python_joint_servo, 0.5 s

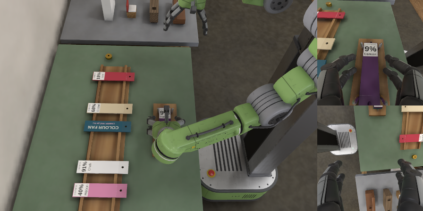R joints -2 -60 85 96 119 156 120, 344 -168 212, 10 9 -99, 99 -5 9, 126, tips 18 -74 147, 18 74 147, -18 74 147, -18 -74 147. L joints 20 -20 51 56 88 -128 29, 421 146 39, -1 -70 -72, -100 2 0, 67, tips 18 42 146, 18 -42 147, -18 -41 147, -18 41 147. Torso joints 766. Base. Camera 476 651 931, -3 -55 -84, -100 2 3
right.servo_j([-0.028, -1.045, 1.492, 1.677, 2.068, 2.725, 2.093])
right.gripper.move(0.126)
right.move_thumb(0.018, -0.074, 0.147)
right.move_index(0.018, 0.074, 0.147)
right.move_middle(-0.018, 0.074, 0.147)
right.move_ring(-0.018, -0.074, 0.147)
left.servo_j([0.346, -0.343, 0.889, 0.981, 1.533, -2.239, 0.505])
left.gripper.move(0.067)
left.move_thumb(0.018, 0.042, 0.146)
left.move_index(0.018, -0.042, 0.147)
left.move_middle(-0.018, -0.041, 0.147)
left.move_ring(-0.018, 0.041, 0.147)
torso.move(0.766)
base.move(0.000, 0.000, 0.000)

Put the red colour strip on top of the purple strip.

right.servo_j([-0.028, -1.055, 1.506, 1.670, 2.075, 2.718, 2.099])
left.servo_j([0.305, -0.437, 0.990, 1.104, 1.566, -2.218, 0.702])
left.gripper.move(0.068)
left.move_middle(-0.018, -0.042, 0.146)
left.move_ring(-0.018, 0.042, 0.146)
torso.move(0.765)
